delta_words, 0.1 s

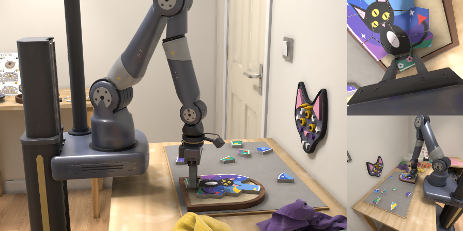R 56 559 1286, 0 100 0, -13 0 -99, 44. Base. Camera 611, 0 26 97, 100 1 0

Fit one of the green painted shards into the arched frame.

R right 3 down 4 near 1 close 6 B500500500
